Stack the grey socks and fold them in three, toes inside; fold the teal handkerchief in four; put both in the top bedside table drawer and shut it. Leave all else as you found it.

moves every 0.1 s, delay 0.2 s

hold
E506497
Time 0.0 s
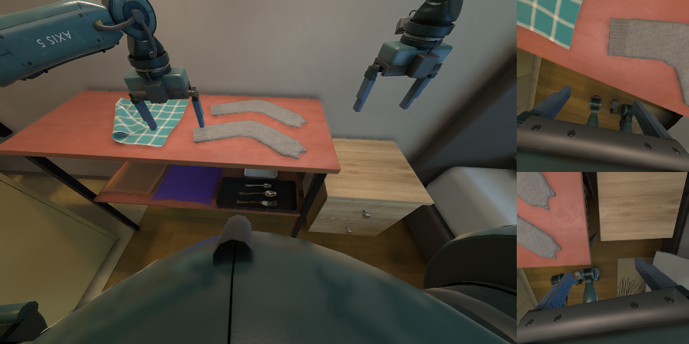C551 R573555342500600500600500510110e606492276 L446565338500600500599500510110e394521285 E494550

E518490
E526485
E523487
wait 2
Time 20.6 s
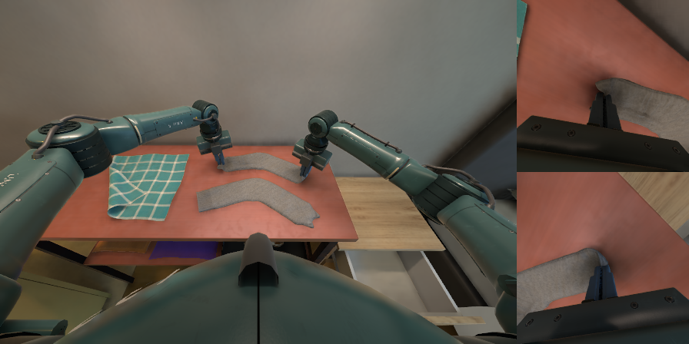C547 R538617350495600504578506438002e590569291 L462616366506600502595494531003e417548303 E500547

R499459501498500497500 L501459500498500503500
R499471500498500498500e496482509 L501471500499500503500
R499486501e499487505 L500486501
hold
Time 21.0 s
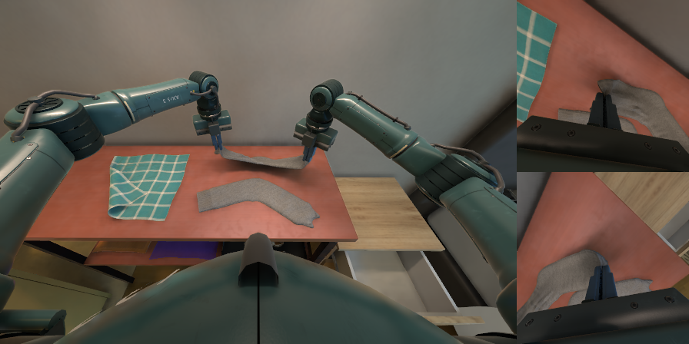C547 R538597351499600501578501438002e588560296 L462596366501600500595499531003e418538304 E500547

R500500500 L500500500
hold
hold
hold
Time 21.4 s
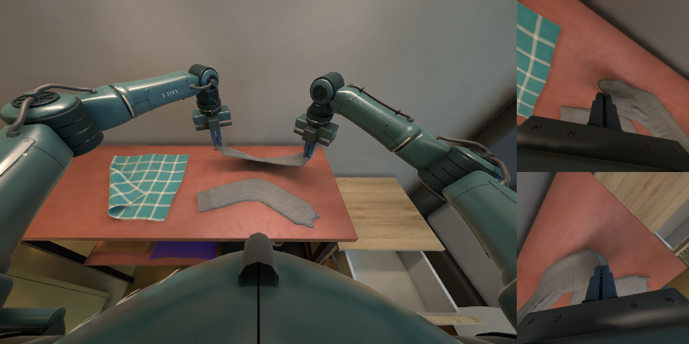C547 R538595351500600500578500438002e588557297 L462594366500600500595500531003e419536305 E500547

L500501500
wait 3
R500498493e505496499 L499498492
R499496484e512490497 L498496482500499500500
R498492470500499499500e520486493 L496492469
R497491460499498499500e522489490 L495491458499498500500
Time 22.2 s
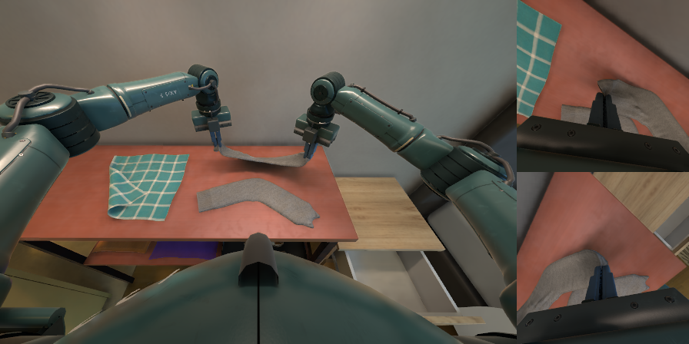C547 R538594349500600500578501438002e589556297 L462593364500600500595500531003e418536304 E500547

R497496456e521490489 L495495454
R497504458499499500500e520493488 L495503457499499500500
R497515464e514503489 L495515463
R497524470 L495525469
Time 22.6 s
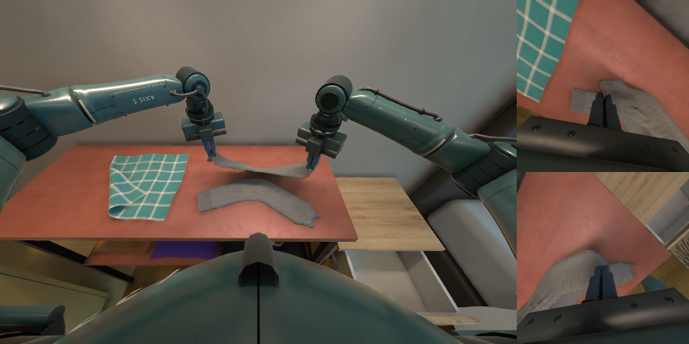C547 R536592333500600501579500439002e598552294 L460591347500600500594500533003e405534299 E500547

R497529474 L495529474
R497528477 L496528477
R498526479 L496526479
R498525481 L496525481
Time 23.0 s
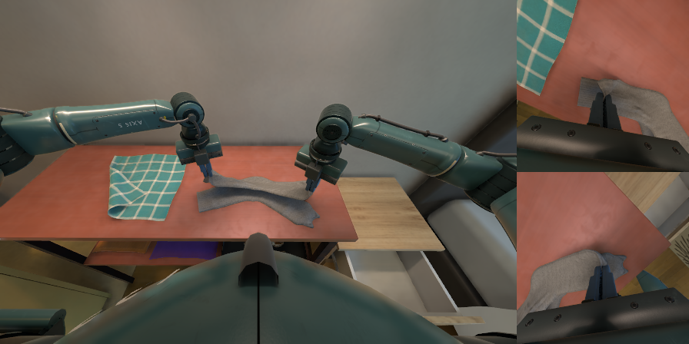C547 R535601322500600500580500440002e603555289 L458600335500600500594500533003e396538294 E500547

R499523483 L496523483e493507494
R500521485500500500510 L496520485500500500510e494504495
R501516488500500500507 L496516489500500500506
R502511490499500500513 L495511492500500500513
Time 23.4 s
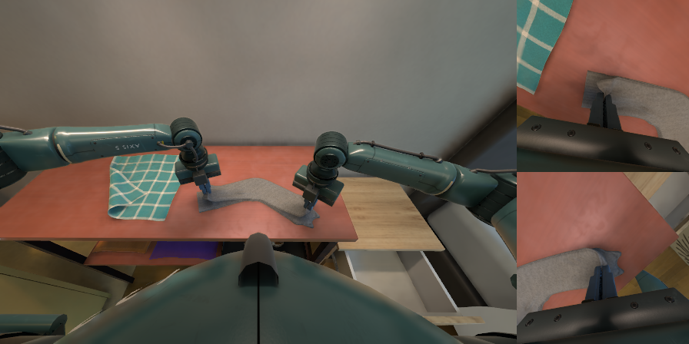C547 R535612313500600500580500440005e605560285 L456612326500600500594500533004e393542291 E500547

R504505493 L494506495
R505502495500500500522 L494502497500500500527
R505501496 L494500498
R505499497500500500513 L493499498500500500517
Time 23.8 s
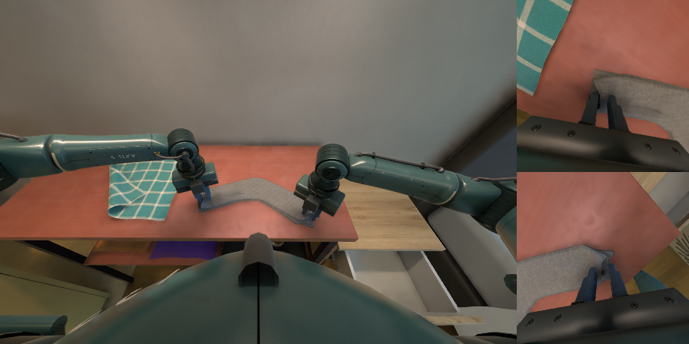C547 R536616309500600500580500439027e606562283 L454615324500600500594500533022e390543289 E500547

R503494498501500501500 L492492497
R501488500502500503500 L489482496
R499485501503500504500 L480474496
R498485501503500503500 L471470495
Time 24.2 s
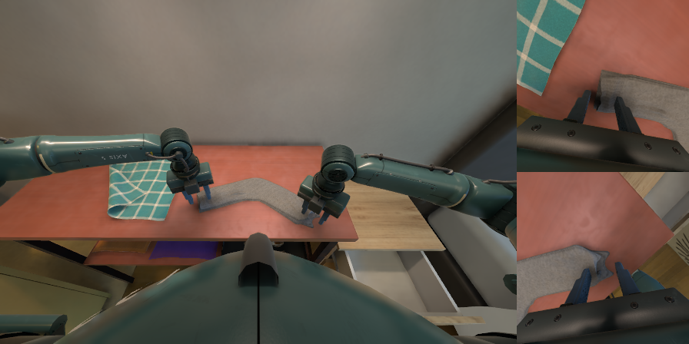C547 R537614307499600501580501439044e609562281 L451613322500600500594500533044e388542286 E500547

R498490501502500502500 L461472493
L455476492
L452480492
L455482493
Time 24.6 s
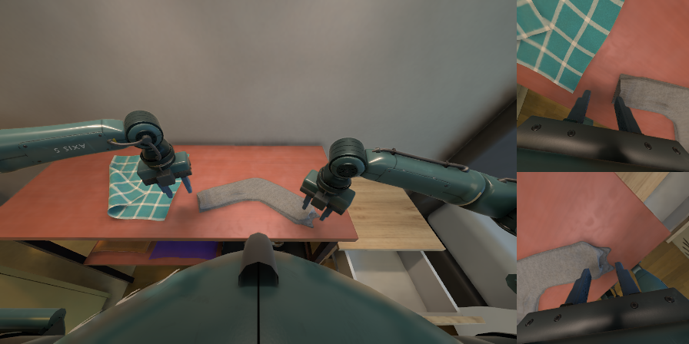C547 R537610308495600504579506440044e610560280 L440602320500600500594500533044e379537277 E500547

L465485495
L478491497
L489495499
hold
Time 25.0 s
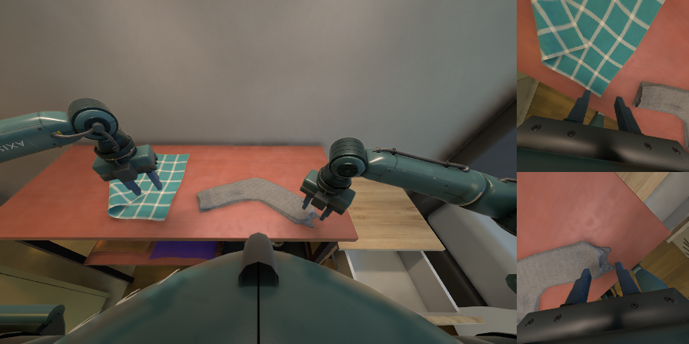C547 R537609308495600504579507440044e611560280 L421594317501600500594499533044e370536262 E500547

hold
hold
hold
R499506501
R499514502
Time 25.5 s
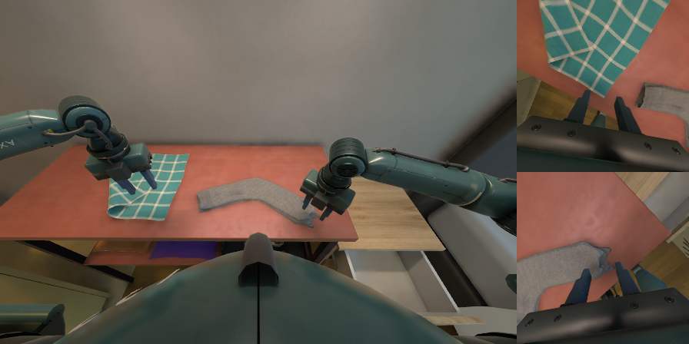C547 R537609308495600504579507440044e611560280 L419594317500600500594500533044e369535260 E500547

R498521503500499500500e499505499
R498523503
R499518502
R499512501500500500491
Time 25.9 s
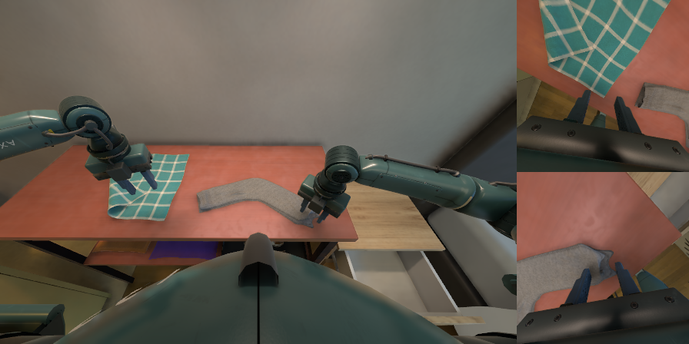C547 R536616309495600504580507440044e610562280 L419594317500600500594500533044e369536260 E500547

R498505501
R497505502500500500480
R498505502
R498505502499500499487
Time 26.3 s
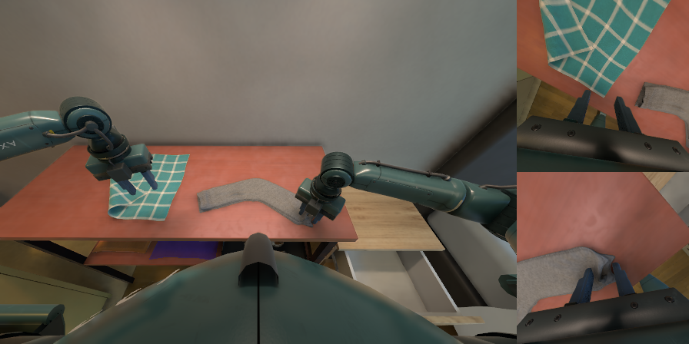C547 R535619310494600505580507440035e609563280 L419594317500600500594500533044e370535261 E500547

R497505502
R498505502499500499492
R497505502499501500493
R498506502
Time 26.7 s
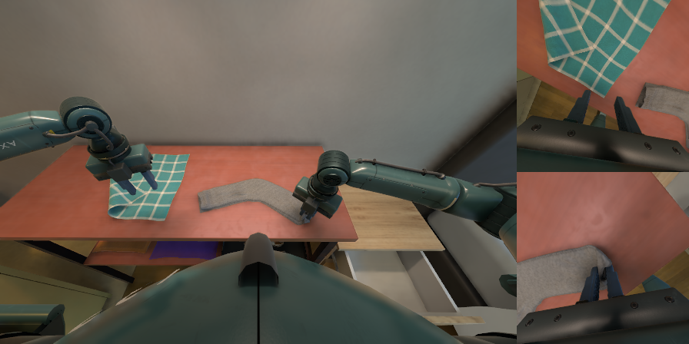C547 R533619311494600505580508441009e608564281 L420594317500600500594500533044e370535261 E500547

R498506502499500499500
R498504501
R498498501499499498500
R497491501498499497500
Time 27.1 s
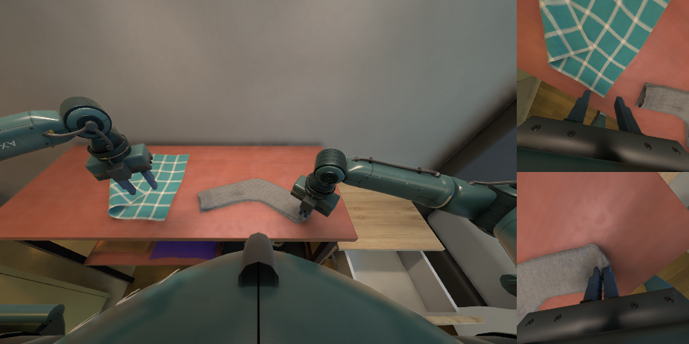C547 R532619312494600505580507440005e606564282 L419594317500600500594500533044e370535261 E500547

R495483502497499497500
R495479502497499496500
R498485501
hold
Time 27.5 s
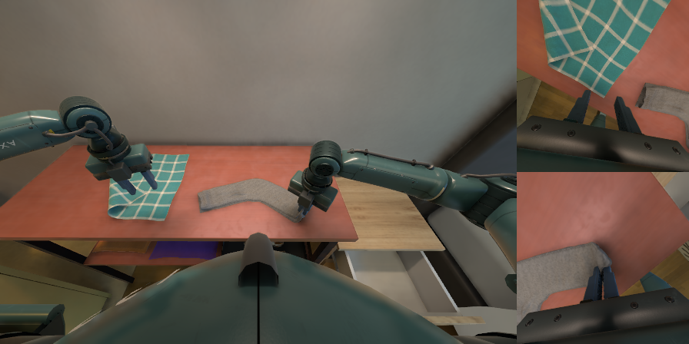C547 R531614313498600501581502441005e603563285 L419594317500600500594500533044e370535261 E500547

hold
hold
R495494502498499498500
R489487505496497496500
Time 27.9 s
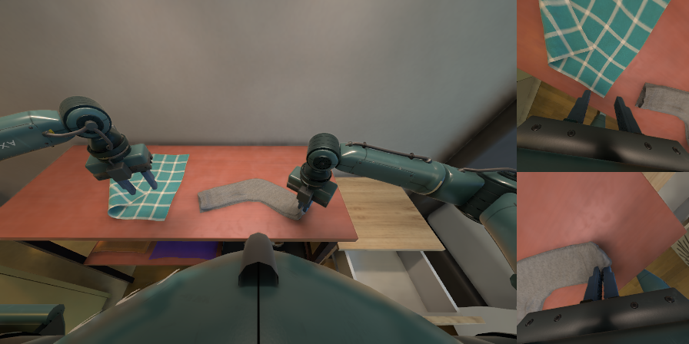C547 R531612313500600500581500441005e602562287 L419594317500600500594500533044e369535261 E500547

R480478509495494493500e469487526
R473474512493492490500e457472534
R467476515492491487500e447460536
R465483516493490487500e440455531
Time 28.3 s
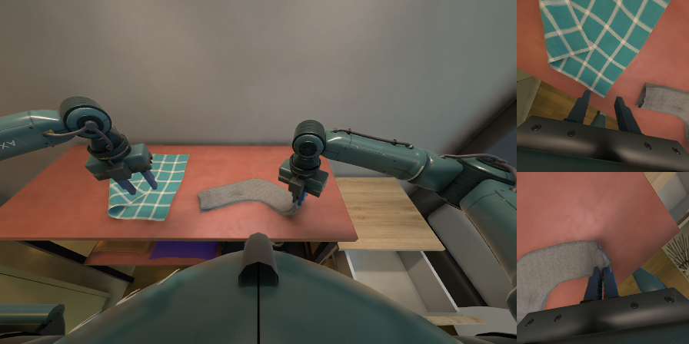C547 R525605315508600495584491447005e595559293 L419594317500600500594500533044e369535261 E500547

R463493516493489487500e434460523
R463503517494489487500e428469515
R463512518495489487500e426487506
R463519518496489488500
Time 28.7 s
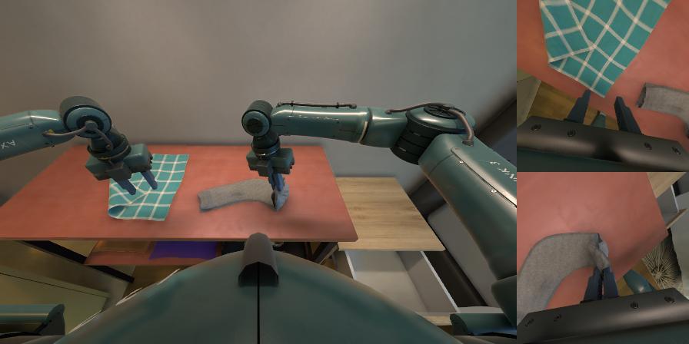C547 R510600322529595487587468462005e570542306 L419594317500600500594500533044e369535261 E500547

R466525515496490490500
R470528513497491491500
R479523509499493495500
R486517505500496498510
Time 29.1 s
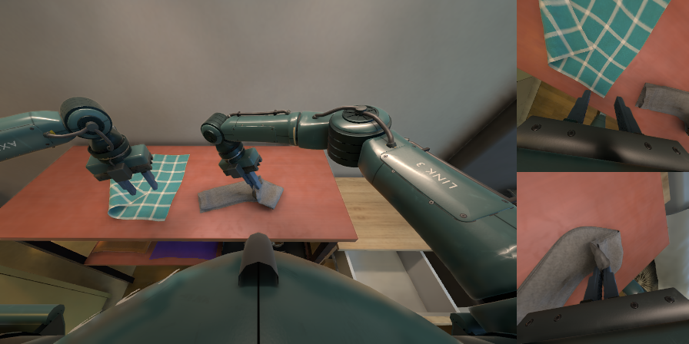C547 R497607328545588486585453476005e539542306 L419594317500600500594500533044e370536261 E500547

R492510504
R493505502501499500516
R493501502501500502500
R491501502501500504500
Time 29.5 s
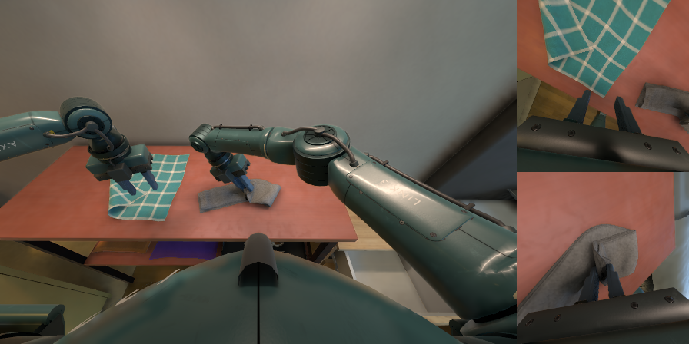C547 R489614331550586488584448482020e525548301 L419594317500600500594500533044e370535261 E500547

R488500503502500508500
R484498504503500512503
R484491505504500515500
R487483503504500517505
